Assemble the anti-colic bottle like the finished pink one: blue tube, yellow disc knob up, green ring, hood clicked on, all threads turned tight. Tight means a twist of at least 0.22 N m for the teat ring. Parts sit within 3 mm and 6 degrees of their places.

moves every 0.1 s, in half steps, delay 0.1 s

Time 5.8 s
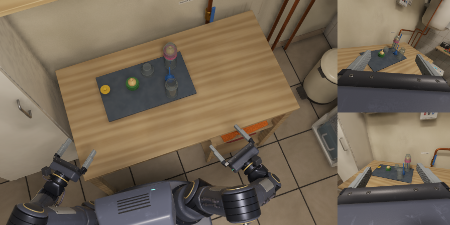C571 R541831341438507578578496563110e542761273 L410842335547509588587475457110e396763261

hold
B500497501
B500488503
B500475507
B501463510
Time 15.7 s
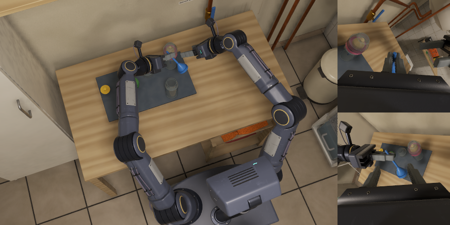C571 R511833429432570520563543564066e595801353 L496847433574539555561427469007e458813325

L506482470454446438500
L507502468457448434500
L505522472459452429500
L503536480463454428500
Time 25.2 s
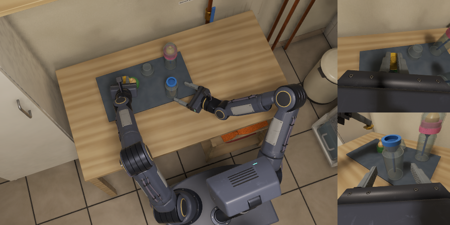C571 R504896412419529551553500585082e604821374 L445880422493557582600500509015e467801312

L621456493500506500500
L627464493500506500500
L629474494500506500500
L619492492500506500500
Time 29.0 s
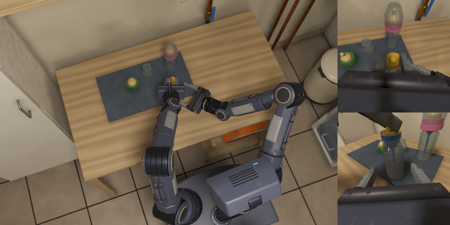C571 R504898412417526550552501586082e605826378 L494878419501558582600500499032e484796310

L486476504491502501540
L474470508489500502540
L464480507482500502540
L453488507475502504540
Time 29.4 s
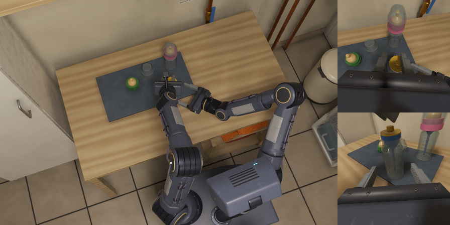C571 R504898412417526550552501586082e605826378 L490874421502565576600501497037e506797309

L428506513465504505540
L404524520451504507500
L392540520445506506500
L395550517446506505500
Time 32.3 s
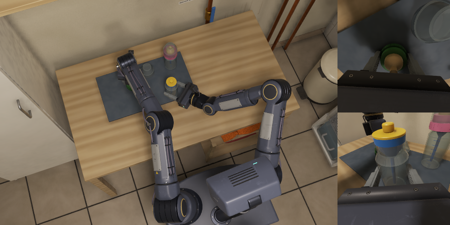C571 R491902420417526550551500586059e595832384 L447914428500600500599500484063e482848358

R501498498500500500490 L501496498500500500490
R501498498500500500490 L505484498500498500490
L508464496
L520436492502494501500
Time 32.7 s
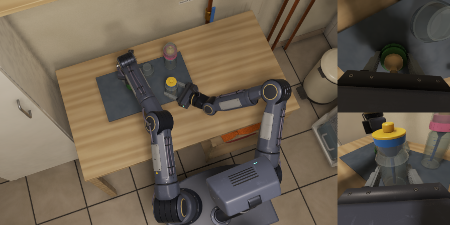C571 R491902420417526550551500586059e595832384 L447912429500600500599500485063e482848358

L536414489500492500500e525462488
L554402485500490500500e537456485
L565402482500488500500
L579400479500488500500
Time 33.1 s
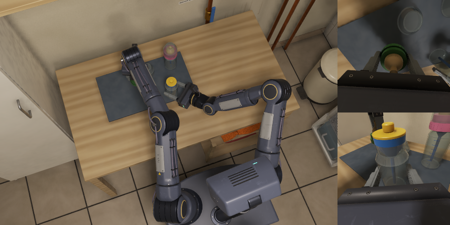C571 R491902420417526550551500586059e595832384 L456894427500600500600500491063e488839355

L584406476498488499500
L591414476498488499500
L593426475500486500500
L595452476500488500500
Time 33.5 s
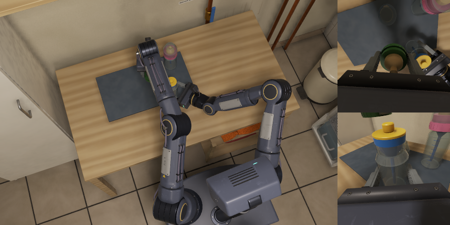C571 R491902420417526550551500586059e595832384 L475874422500600500600500501063e498828349

L593480475500488500500
L575514479500490500500
L549536485500492500500e548504489
L523538493
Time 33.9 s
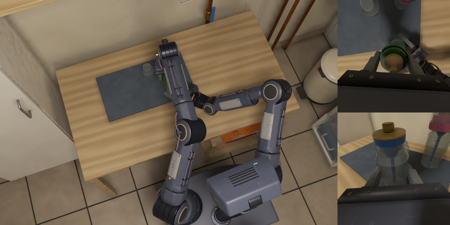C571 R491902420417526550551500586059e595832384 L492873418500600500600500509063e511822342

L508528496
L499514497
hold
hold
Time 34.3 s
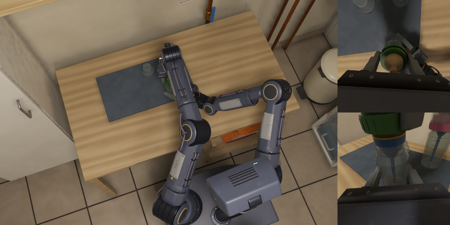C571 R491902420417526550551500586059e595832384 L494878418500600500599500510063e516823342

hold
L499500497
L499502497500498500500
L499506497
L499508497
L501510498
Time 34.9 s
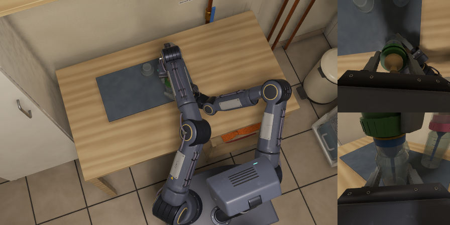C571 R491902420417526550551500586059e595832384 L494879417500600500599500511063e516824342

L501510498
L501510496
L499510496
L499510497
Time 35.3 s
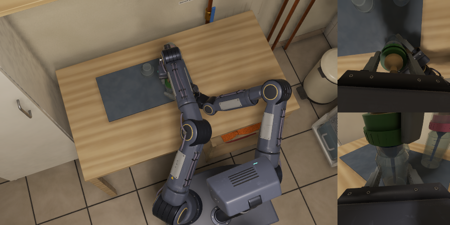C571 R491902420417526550551500586059e595832384 L494882417500600500599500511063e516824342

L498510499
L499510497
L501506498
L499498497
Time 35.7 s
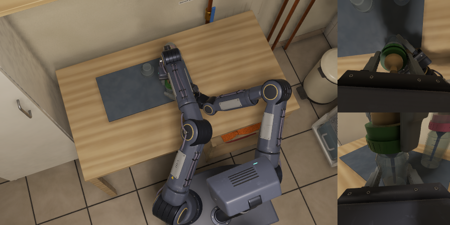C571 R491902420417526550552500586059e595832384 L494884417499600500599501511063e517824342

L501498498
hold
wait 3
L501500498501520498500
L501500498501544498500
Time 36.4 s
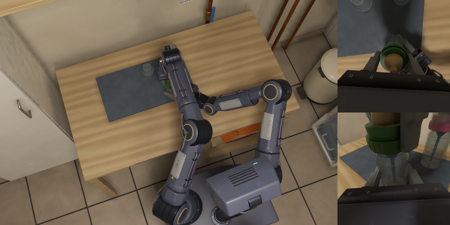C571 R491902420417526550552500586059e595832384 L494884417499600500600501510063e517824342

L501500498501572498500
L501500498500594500500
L501500498500604500500
L499500497501606498500
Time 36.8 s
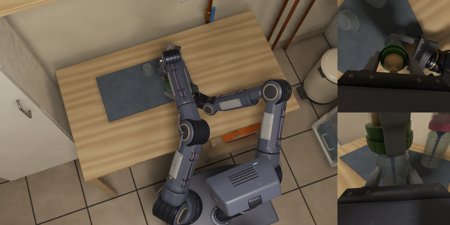C571 R491902420417526550552500586059e595832384 L495884417499600500588501453063e514822341

L498500499501604498500e483494500
L498500499500606500500
L498500499500606500500
L498500499500606500500
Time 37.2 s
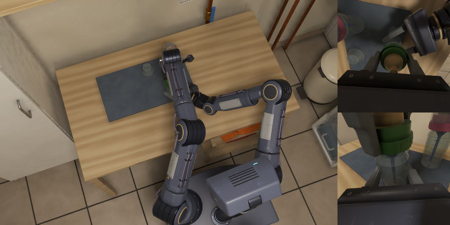C571 R491902420417526550552500586059e595832384 L495884417500600500530500405063e511820341

L498500499501606498500
L498500499503606499500
L498500499502606501500
L500500500502608501500e483498500
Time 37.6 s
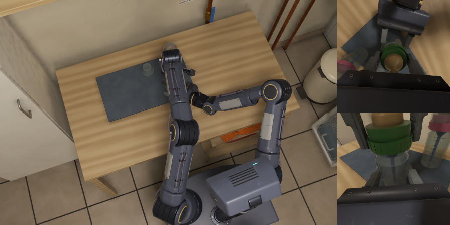C571 R491902420417526550552500586059e595832384 L494884417500600500453500412063e506818340

L499500502503604499500
L499500502503606499500
L499500502503606499500
L499500502503606499500
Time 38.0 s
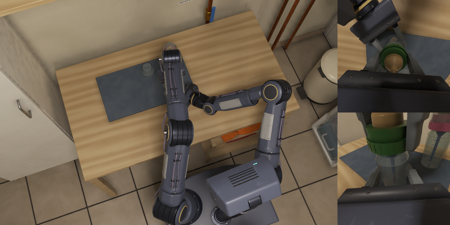C571 R491902420417526550552500586059e595832384 L494884417500600499404500471063e501817340

L500500500503606499500e483496500
L502500501503606499500
L502500501502606501500
L502500501503608499500
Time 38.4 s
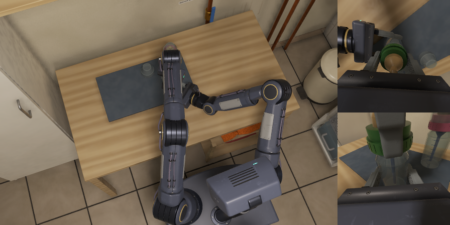C571 R491902420417526550552500586059e595832384 L494884417500600499412500547063e497816339

L502500501501608498500
L502500501501608498500
L502500501503604499500
L503500499503606499500
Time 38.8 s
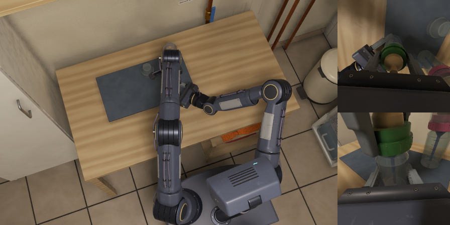C571 R491902420417526550552500586059e595832384 L494884417500600499472501596063e492816340

L503500499501606498500e484504503
L503500499501608498500
L503500499501608498500
L503500499501608498500
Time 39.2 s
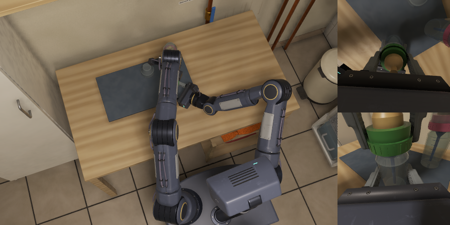C571 R491902420417526550552500586059e595832384 L494885417500600500548500588063e488816340

L501500498501608498500
L501500498500602500500
L501500498500576500500
L501500498501546498500
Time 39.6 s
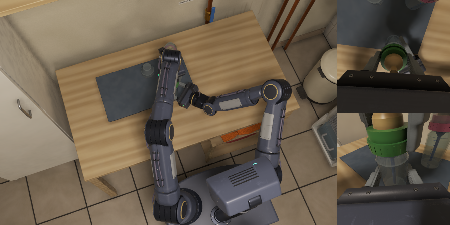C571 R491902420417526550552500586059e595832384 L494885417500600500595501530063e483817340

L501500498501534498500
L501500498500532500500
L501500498500532500500
L501502498500532500500e477510505
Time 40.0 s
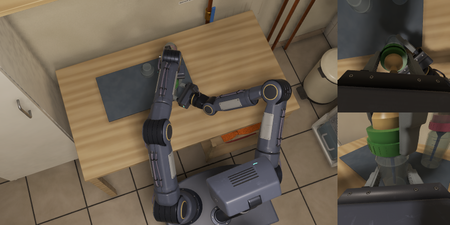C571 R491902420417526550552500586059e595832384 L494885417500600500600500504063e482818340

L501500498501526498512e461518508
hold
hold
L501500498502500501500
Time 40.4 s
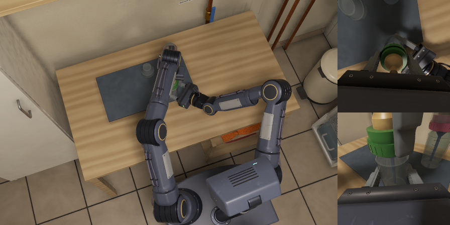C571 R491902420417526550552500586059e595832384 L494885417500600500599500489063e477820341

hold
hold
hold
hold
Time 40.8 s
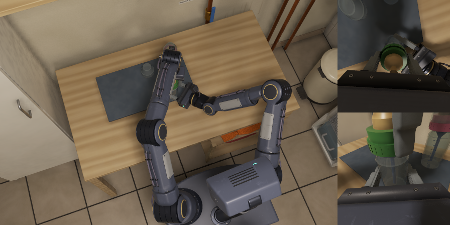C571 R491902420417526550551500586059e595832384 L494885417500600500599500489067e477820341

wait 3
L501498498
hold
hold
L501498498500480500500
L499498497500458500500
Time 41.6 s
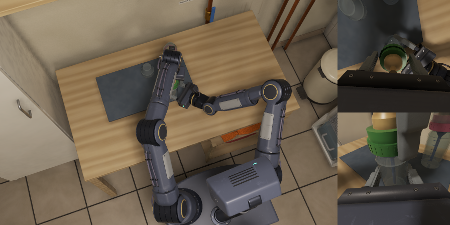C571 R491902420417526550551500586059e595832384 L494885417500600500600500491075e477820341

L499498497500430500500
L501498498500406500500
L501498498500394500500
L501500498500394500500
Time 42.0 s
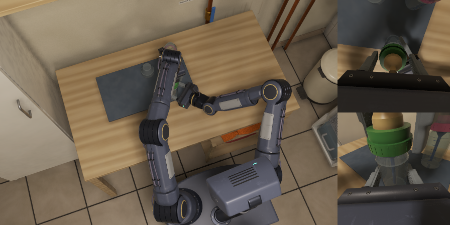C571 R491902420417526550551500586059e595832384 L494885418500600500589500546075e479819341

L501498498500392500500
L499498497500394500500
L499498497500396500500
L499500497500394500500
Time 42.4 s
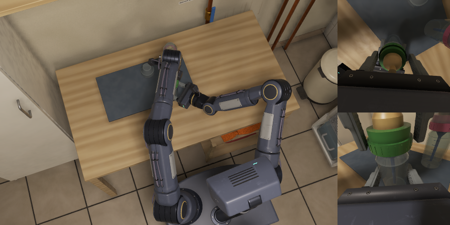C571 R491902420417526550551500586059e595832384 L494885418500600500529500596075e483818340

L501500496500394500500
L501498496500392500500
L501498498502392501500
L500498500500392500500
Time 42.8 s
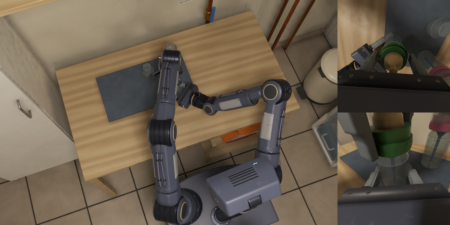C571 R491902420417526550551500586059e595832384 L494885417500600500452500588075e486817340

L499498497500392500500
L499498497500392500500
L501498498500394500500
L501498498500394500500
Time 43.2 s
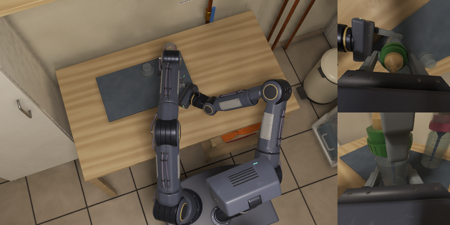C571 R491902420417526550551500586059e595832384 L494885417500600500404500527075e490816339

L499500497500394500500
L499500496500392500500
L501500498500392500500
L501498498500392500500
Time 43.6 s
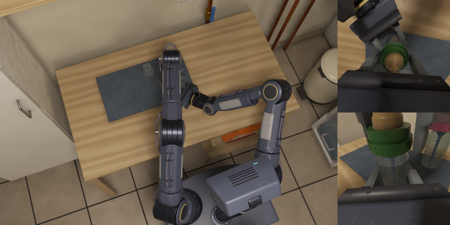C571 R491902420417526550551500586059e595832384 L494885417500600500413500450075e495816339

L499498497500394500500e527506503
L501498498502394501500
L501500498502394501500
L499498497500394500500
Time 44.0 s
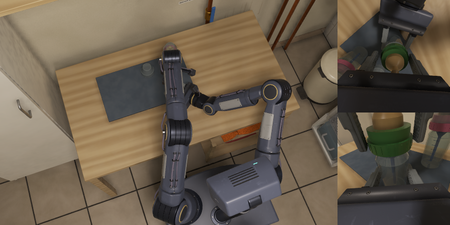C571 R491902420417526550551500586059e595832384 L495885418500600500475500403075e500817340

L499498497501394498500
L501498498500394500500
L499500497500394500500
L499498497500392500500
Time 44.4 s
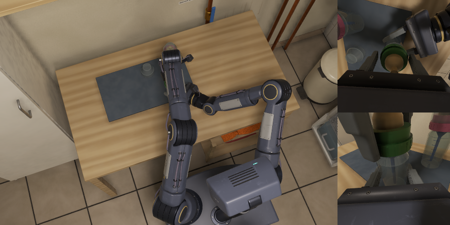C571 R491902420417526550551500586059e595832384 L494885418500600500551500414075e504818340

L499498497500394500500
L501498498500402500500
L501500498502438501500e518510504
hold
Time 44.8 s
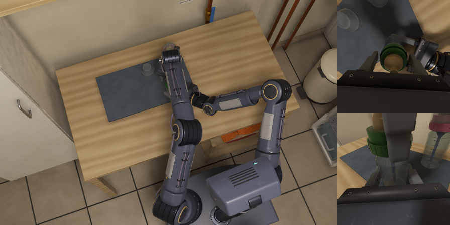C571 R491902420417526550551500586059e595832384 L494885418500600500596500471075e508819340

L499498497500498500500
L497498497500500500460
L499498497500500500460
L501498498500500500460
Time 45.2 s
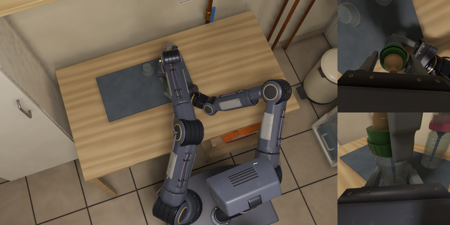C571 R491902420417526550551500586059e595832384 L494885417500600500597500475075e510820340

hold
L499500497500500500460
L499500497500500500490
L499500497500500500490
L499500497500500500490
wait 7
L501500498500520500500
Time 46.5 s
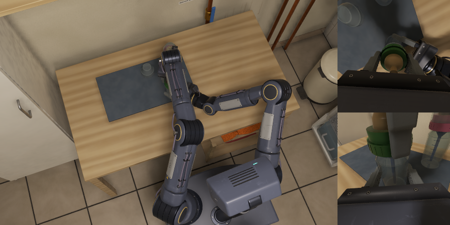C571 R491902420417526550551500586059e595832384 L494885418500600500597500475063e509820340

L501500498500544500500
L499500497500572500500
L499500497500598500500
L499500497500610500500
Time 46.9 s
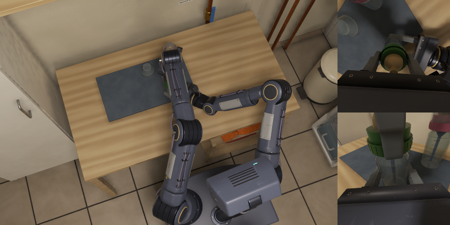C571 R491902420417526550552500586059e595832384 L494885417500600500585500447063e508819340

L499500497500612500500
L498500499502608501500
L498500499502610501500
L498500499502610501500
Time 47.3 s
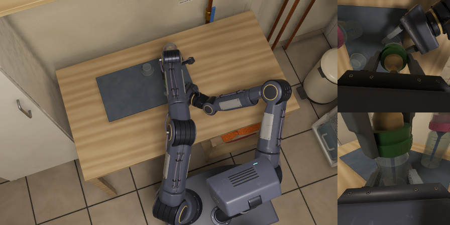C571 R491902420417526550552500586059e595832384 L495885417500600500519500402063e503817340

L498500499502614501500e482498502
L497500501500612500500
L499500502502612501500
L499500502503612499500
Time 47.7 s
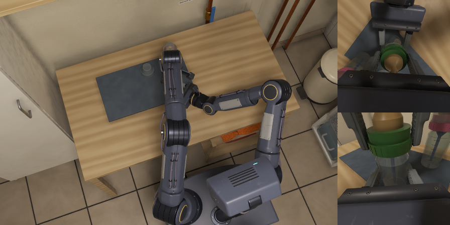C571 R491902420417526550552500586059e595832384 L494885417500600499440499420063e498817340

L499500502503614499500
L499500502503610499500
L500500500503610499500
L502500501503612499500
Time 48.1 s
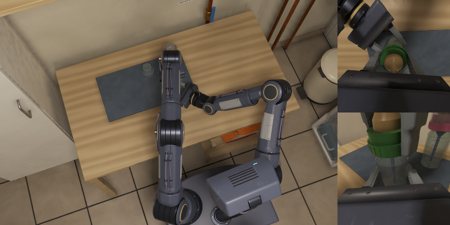C571 R491902420417526550552501586059e595832384 L494885417500600499401500489063e493816340

L502500501502610501500
L502500501502612501500
L502500501501610498500
L502500501501610498500e485506506
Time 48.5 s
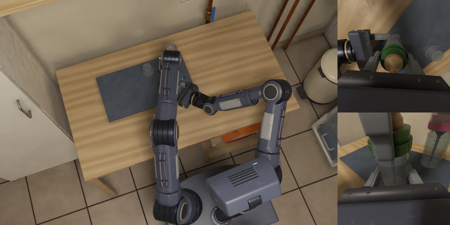C571 R491902420417525550552501586059e595832384 L494885417500600500425500567063e488816340

L504500499501610498500
L504500499502614501500
L503500499502610501500
L503500499501612498500
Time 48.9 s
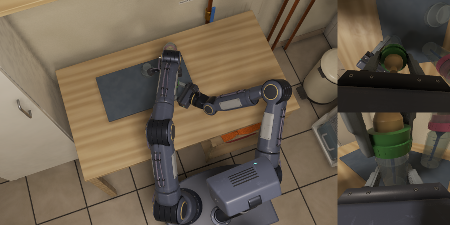C571 R491902420417525550552500586059e595832384 L494885417500600500498500600063e484817340

L503500499501610498500
L503500499500612500500
L503500499500610500500
L503500499500612500500
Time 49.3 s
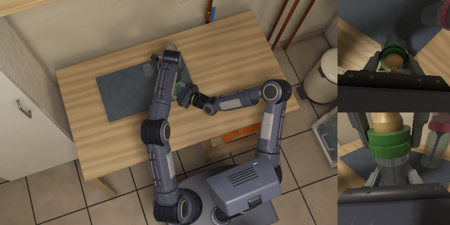C571 R491902420417525550552500586059e595832384 L494886417500600500572500569063e480819341

L501500496501606498500
L501500496501576498500
L501500498500546500500
L501500498500530500500
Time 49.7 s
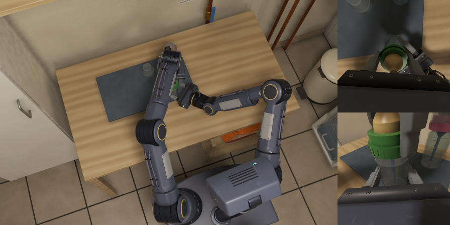C571 R491902420417526550551500586059e595832384 L494886417500600500600500504063e476820341

L501500498500524500500e485512506
L501502496500522500500e466524512
L501502496500520500500e455536514
L501502496500518500500e456542517
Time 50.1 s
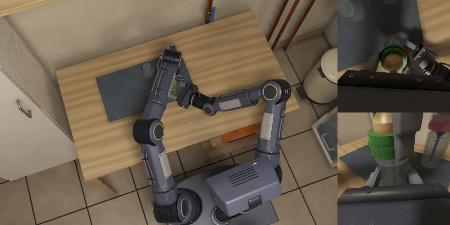C571 R491902420418525551552500585059e595832384 L494886417500600500599500485063e472823342

L499500497500516500500e463542517
L499500497501512498500
hold
hold
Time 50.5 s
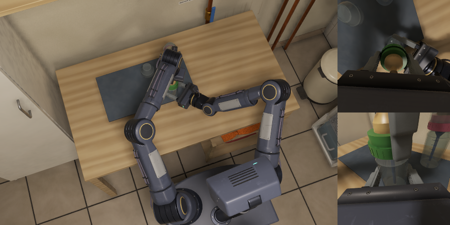C571 R491902420418526552553499585059e594831384 L494886418500600500597500476063e465829345

hold
L501500498500504500519
L501498498
L501488498500502500500
L501476498501496498521
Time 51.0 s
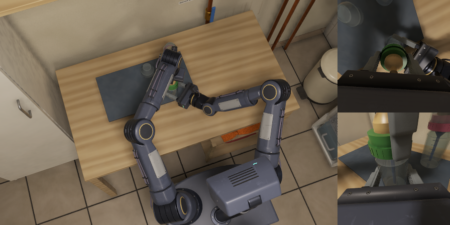C571 R491902420418526551553500585059e594831384 L494886418500600500597500476063e465829345

L501458498503478497500
L498452499508456496500
L494454500511432493500
L491460501510412489500
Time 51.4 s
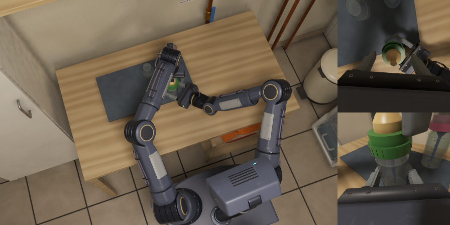C571 R491902420417526550551500586059e595832384 L494878418502600504600498500084e466826343

L485468501510404484500e482478473
L480472504510400482500e480480472
L472478503511400480500
L469486504510400476500
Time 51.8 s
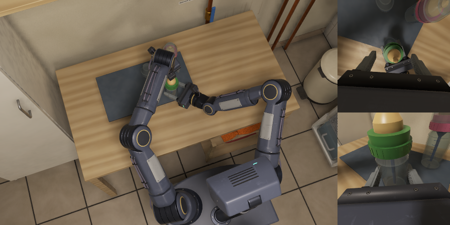C571 R491902420417526550551500586059e595832384 L490871419507599515575485564084e462821337

L465494503507402473500
L465498505506402470500
L466504505505402468500
L468508506503404465500
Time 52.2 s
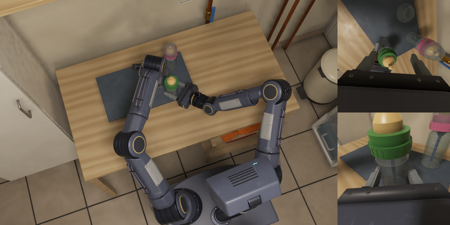C571 R491902420417526550551500586059e595832384 L483870420511596527509472596084e458816329

L468512506502406463500
L468514506501408460500
L470516507500408456500
L472516507501412454500
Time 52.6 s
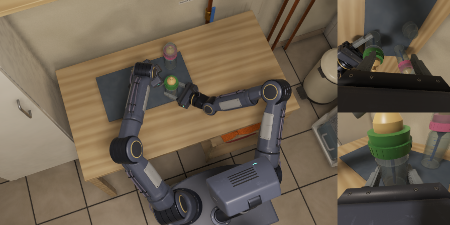C571 R491902420417526550551500586059e595832384 L476873422515591538438479576084e456813323

L474518508500412451500
L474518508497412448500
L476520509495414447500
L477524511496414444500
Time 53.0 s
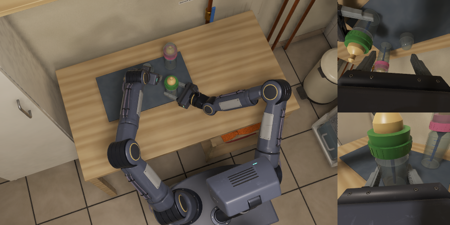C571 R491902420417526550551500586059e595832384 L471878424520585548403510521084e454811319

L480524510495418441500
L480524510495422439500
L483524511494422437500
L483526511491422434500
